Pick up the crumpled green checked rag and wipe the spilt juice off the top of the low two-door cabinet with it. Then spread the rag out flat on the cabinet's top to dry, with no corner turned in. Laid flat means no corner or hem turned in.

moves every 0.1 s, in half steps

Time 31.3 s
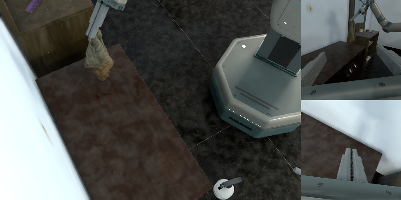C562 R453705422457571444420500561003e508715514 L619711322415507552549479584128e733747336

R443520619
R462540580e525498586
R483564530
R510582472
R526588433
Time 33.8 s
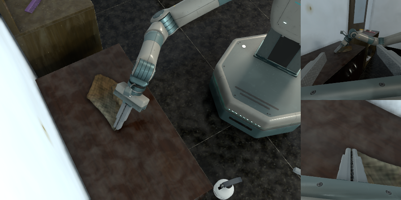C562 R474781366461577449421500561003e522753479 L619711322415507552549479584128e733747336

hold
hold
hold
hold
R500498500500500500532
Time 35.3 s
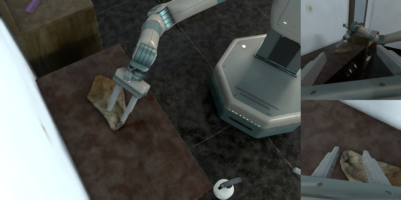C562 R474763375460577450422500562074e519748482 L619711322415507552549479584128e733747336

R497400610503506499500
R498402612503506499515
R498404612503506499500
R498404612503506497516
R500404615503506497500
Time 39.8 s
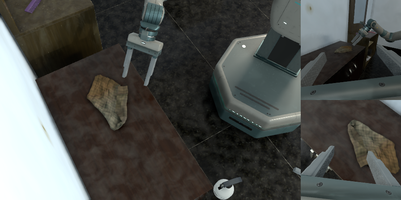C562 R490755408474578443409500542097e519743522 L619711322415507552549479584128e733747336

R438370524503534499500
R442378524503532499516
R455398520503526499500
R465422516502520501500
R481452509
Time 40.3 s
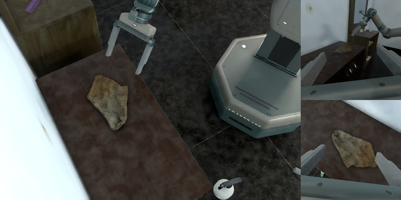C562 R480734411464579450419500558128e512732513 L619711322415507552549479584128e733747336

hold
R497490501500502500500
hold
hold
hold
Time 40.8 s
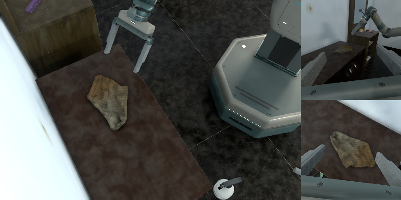C562 R479732412463579451419500559128e512731512 L619711322415507552549479584128e733747336

R494516500500496500479
R486536498499490502460
R472566495497482501460
R462586493497476501460e521536533
R456602492497474501460e524542532
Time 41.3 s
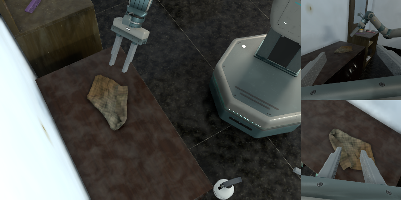C562 R475743411468579447414500551034e513734516 L619711322415507552549479584128e733747336

R451612492497472501460e524544525
R451616492497470503469e523544518
R451616492497470503500e521542507
R455612494497472503500e519540497
R461606495497476501500e517538490
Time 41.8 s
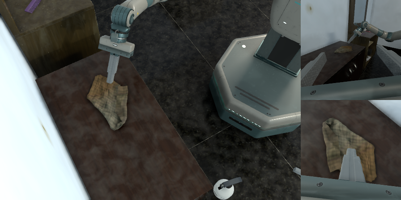C562 R465766409479577440405500532000e518742519 L619711322415507552549479584128e733747336

R473592497497484501500
R486578498499490502500
R493560501499496502500
R499548502
R502530501
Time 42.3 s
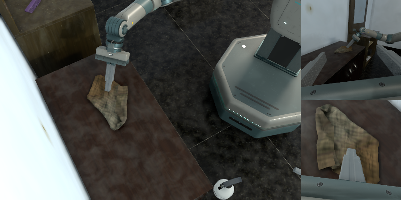C562 R462781408483577438404500526000e521748519 L619711322415507552549479584128e733747336

hold
R500502500
hold
hold
R502496501
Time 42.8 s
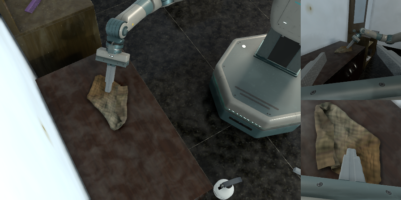C562 R462782408483577438404500527000e521748519 L619711322415507552549479584128e733747336

R504496500
R520496498
R537496494
R556496491
R568496487
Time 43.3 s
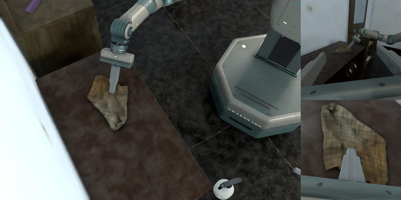C562 R468782407483577438404500527000e522749520 L619711322415507552549479584128e733747336

R573496485
R575498486
R575498486e514522504
R575500486
R575498486
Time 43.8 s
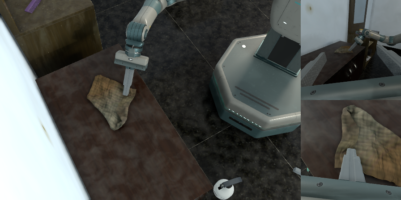C562 R481782405482577438404499527000e524752522 L619711322415507552549479584128e733747336

R575498486
R575500486
R573496485
R564482488
R549458492500500500525
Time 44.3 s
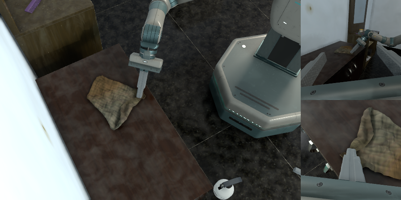C562 R497781402482577438404500527000e526755522 L619711322415507552549479584128e733747336

R519424497500506500500
R490396504503512499540
R461380510503522499540
R444378515503528497540
R435382516503532499540
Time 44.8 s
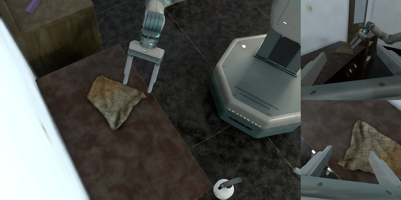C562 R492761403476578442408500538105e521748517 L619711322415507552549479584128e733747336

R434388518503532499534
R444406515503528499500
R460428513503520499500
R477456508
R490478504500506500500
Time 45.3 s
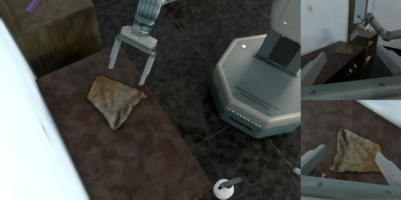C562 R483745405468579448414500552128e515739510 L619711322415507552549479584128e733747336

hold
hold
hold
R494516493499500502468
R485538483499498502460e511526489
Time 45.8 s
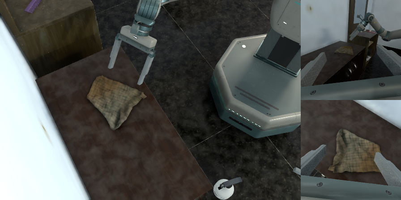C562 R482746405467579448415500553108e515739510 L619711322415507552549479584128e733747336

R474570469497496501460
R464594461497496501460
R458610456497496503460
R458616454497496503460
R466614462497496503460
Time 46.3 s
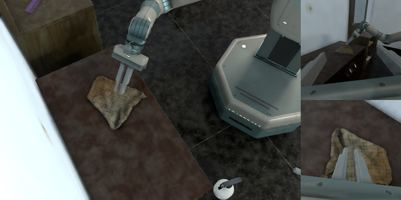C562 R475765396469578445413500550000e519748507 L619711322415507552549479584128e733747336

R475606472497498503486
R486590486
R497570492
R516542492
R536520482
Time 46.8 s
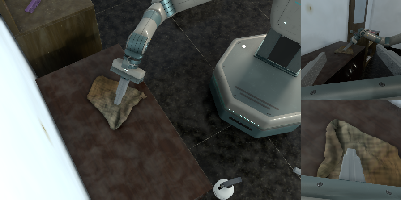C562 R473781393468577444413500549000e523755507 L619711322415507552549479584128e733747336

R555506473
R564500466e515528469
R569498464e517528466
R572498463e518528462
R571498465
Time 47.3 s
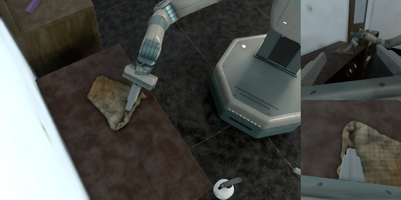C562 R486782386468576444413500549000e526760502 L619711322415507552549479584128e733747336

R572498463
R572500463
R572500463
R572500463
R569496464
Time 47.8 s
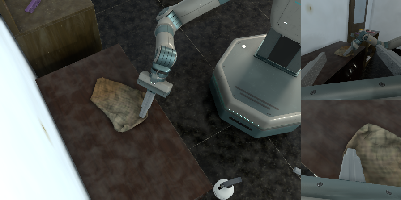C562 R500782379468576444413499550000e529765495 L619711322415507552549479584128e733747336

R561478469
R542456478
R496438490500504500500
R446436499500508500500
R400454506500512500500
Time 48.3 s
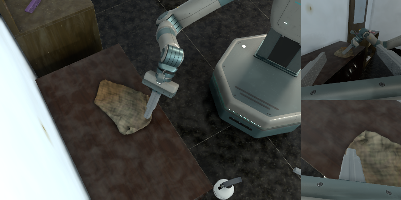C562 R502773375466577445414499552000e528763487 L619711322415507552549479584128e733747336

R370476510500516500500
R356492511500518500500
R354502512500518500500
R369518512500516500500e490486487
R394536510499514502500e500498489
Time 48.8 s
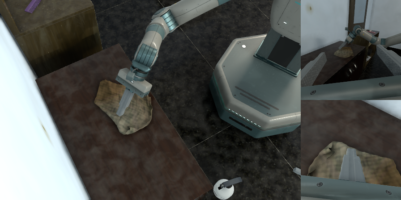C562 R474773377461577450421500561000e523756486 L619711322415507552549479584128e733747336

R432550506499510502500
R467552501
R501540487
R521522472
R535506454
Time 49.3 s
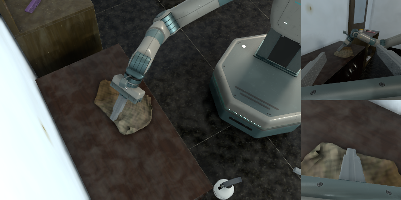C562 R470781375459577451423499563000e525759484 L619711322415507552549479584128e733746336

R540500445
R546498441
R546500441
R547498440
R547500440
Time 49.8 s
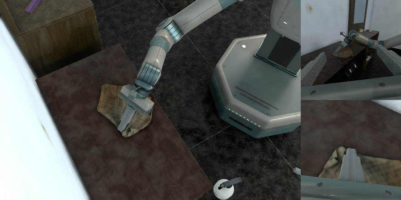C562 R479782363459577451423499564000e528760474 L619711322415507552549479584128e733746336

R547500440
R547500440
R547500440498500499500e516498446
R544496441e508488451
R538476451e499478456
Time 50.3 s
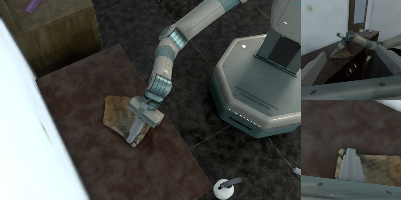C562 R488782351459577451423500564000e532760463 L619711322415507552549479584128e733747336

R527450468500500500514
R511420505500498500500
R501406544500496500522
R490406580501496498500
R485416604501494498521
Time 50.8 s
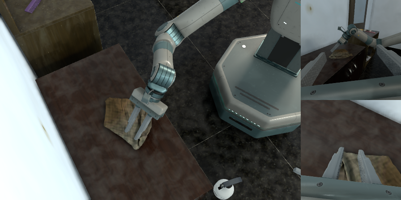C562 R490768354459577450422499563036e527754463 L619711322415507552549479584128e733747336

R484424615
R484428621503494499521
R484428621503494499500
R483428623503494497522
R483428623503494497500e470466592
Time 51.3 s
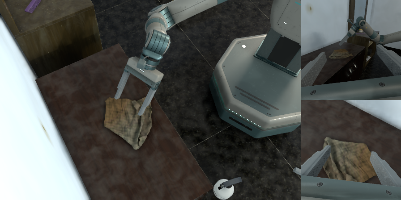C562 R487754377462577449420499560101e519748482 L619711322415507552549479584128e733747336

R483428623503494497519
R485430619503494499500
R485434613503494499508
R489444593
R492456570501496498500
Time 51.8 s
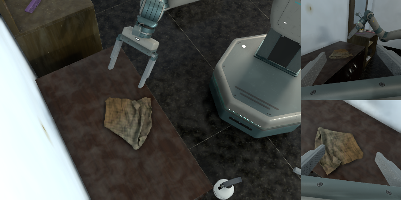C562 R483739401465578449417499556128e514740500 L619711322415507552549479584128e733747336

R496474542
R498486521
hold
hold
hold
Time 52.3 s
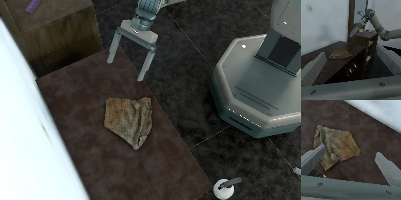C562 R483737405466579449417500556128e514738505 L619711322415507552549479584128e733747336

R504510484500500500484
R508524466500500500460
R513546438500500500460
R516560420500500500460
R521572405500500500463
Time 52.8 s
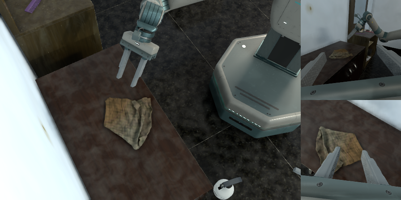C562 R484745395466579449417500556046e515742499 L619711322415507552549479584128e733747336

R522578396500500500460
R523580395499500502465
R523580395499500502483
R522576396e535544417
R521572403e536540420
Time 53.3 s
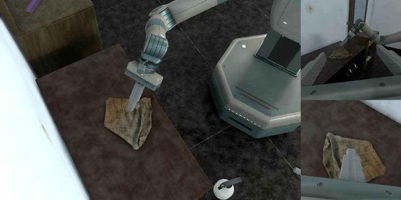C562 R488761374466579449417500555000e520750483 L619711322415507552549479584128e733747336

R519560419
R515544439
R508526464
hold
R502502496500498500500
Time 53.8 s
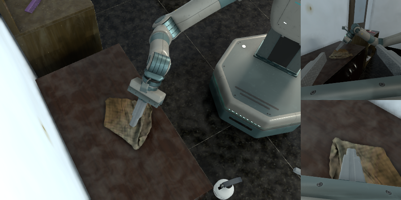C562 R490769364466579449417500555000e524754473 L619711322415507552549479584128e733747336

hold
hold
hold
R507504505502498505513
R513510510505494509530
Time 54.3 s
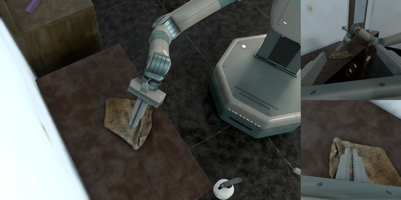C562 R491769364466579449416498554021e524754473 L619711322415507552549479584128e733747336

R523520518509488515500
R526526522510484517500
R524540521508484516500
R518548514506488511500
R508550508
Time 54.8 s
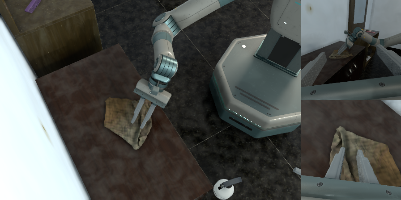C562 R495776368462578450412487546030e525757479 L619711322415507552549479584128e733747336

R506544502
R508524497
R515506489
R520490483
R524484480
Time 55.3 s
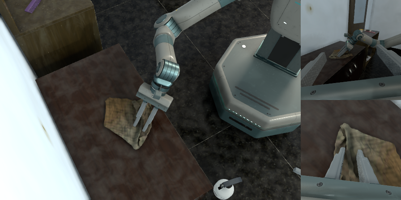C562 R497780366462578450412486546030e526759479 L619711322415507552549479584128e733747336

R526484479
R529486477
R532490476
R533494473
R535500469
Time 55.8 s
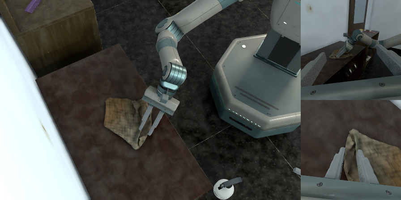C562 R503778361462578450412486546030e528759473 L619711322415507552549479584128e733747336

R537508470
R536514472
R536516472
R534512471
R535504469
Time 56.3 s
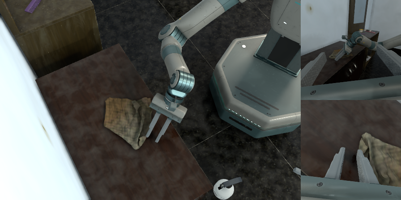C562 R509781355462578450412486546030e531761467 L619711322415507552549479584128e733747336

R531484474
R523464481500500500517
R507452499498500499500e486476486
R491452516497500497534
R475448533495500491500
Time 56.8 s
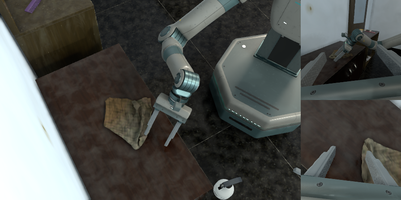C562 R513774353463578450412487546082e531759463 L619711322415507552549479584128e733747336

R466438544493500486537
R460432553494500484500
R460432553493500486517
R465442546494500489500
R475456535495500491500
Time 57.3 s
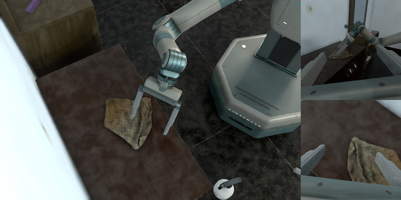C562 R505762362470579446411498546128e524753471 L619711322415507552549479584128e733747336

R484472522
hold
hold
hold
hold
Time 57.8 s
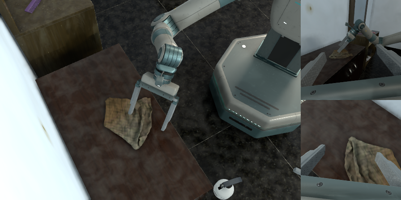C562 R504760364471579446411500546128e523752473 L619711322415507552549479584128e733747336

R491514507501500503460
R480534511504500506460
R464562519506500511460
R455580525507500514460
R459584524505500513460
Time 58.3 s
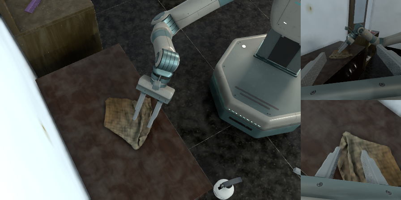C562 R499768366468579448411494546052e523754477 L619711322415507552549479584128e733747336

R471578518504500510478
R487564510
R494552504
R499534502
hold
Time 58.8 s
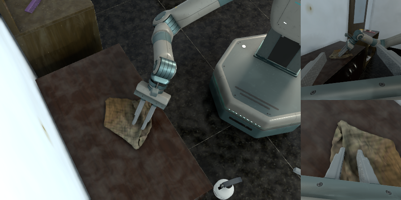C562 R495781368464578449412489546030e525758482 L619711322415507552549479584128e733747336

hold
hold
hold
hold
R502502501
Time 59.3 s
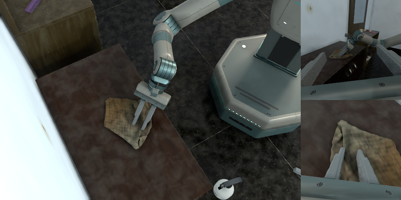C562 R495781368464578449412489546030e525758482 L619711322415507552549479584128e733747336

R502504501
hold
hold
R507500494
R514498486
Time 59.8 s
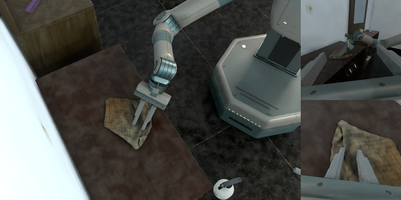C562 R496782368464578449412489546030e525759482 L619711322415507552549479584128e733747336

R520496478e511508470
R524496473e512508466
R524494473e512508466
R523494475e511506468
R523492475
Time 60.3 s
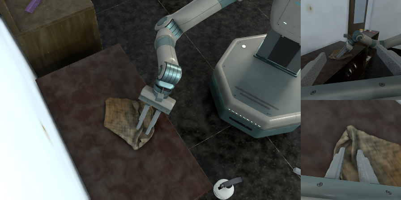C562 R500781363464578449412489546030e527760477 L619711322415507552549479584128e733747336

R523490477
R521488476
R522486474
R522484474
R523486475
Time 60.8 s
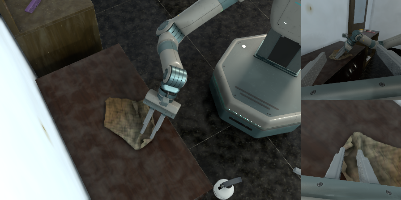C562 R505779358464578449412489546030e529760471 L619711322415507552549479584128e733747336

R526490474
R528494470
R529500467
R530506465
R529514467
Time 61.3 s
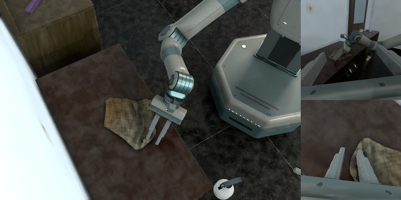C562 R510779351464578449412489546030e531760464 L619711322415507552549479584128e733747336

R528518469
R529514467
R529504467
R527482472
R518460484500500500517e496478472
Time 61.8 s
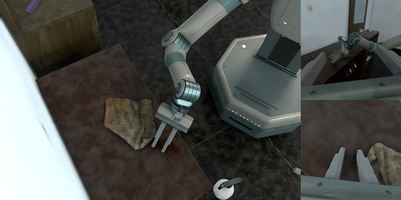C562 R516780345464578449412489546030e535761458 L619711322415507552549479584128e733747336

R505448504499498497500e482472492
R489448526498498495540
R474442552497498492534
R462432571495496491540
R456422584494496489532
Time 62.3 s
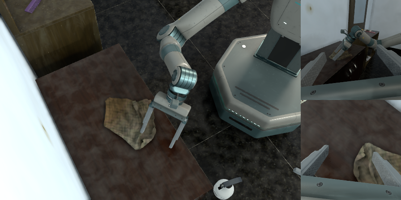C562 R513770350467579448411493545111e529756461 L619711322415507552549479584128e733747336

R455422585494496489517
R463434573496496490500
R472448556
R482468532498498495500
R491482516
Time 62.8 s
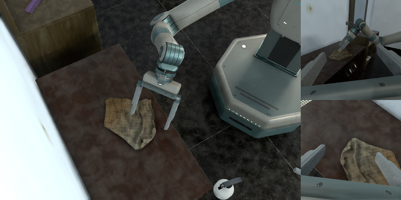C562 R506757364474579444410500543128e522751473 L619711322415507552549479584128e733747336

hold
hold
hold
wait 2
R488510497500506500461
R473524493500514500460
